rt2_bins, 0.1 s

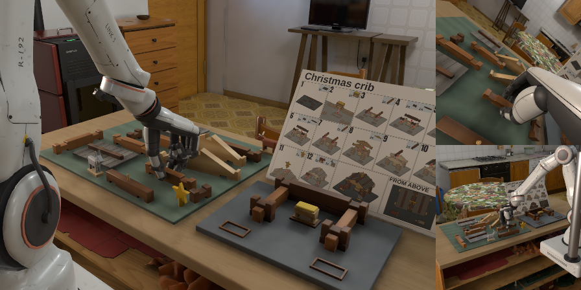R 549 214 38, 0 1 -100, 100 -1 -1, 17, tips 21 46 177, 34 84 179, 9 84 179, -14 57 94, -30 55 85. Base. Camera -101 -455 502, 72 57 -39, 62 -78 1

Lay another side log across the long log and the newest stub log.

0 128 128 128 128 128 128 251 128 132 128 127 127 128 128 127 128 128 128 127 128 128 128 128 128 128
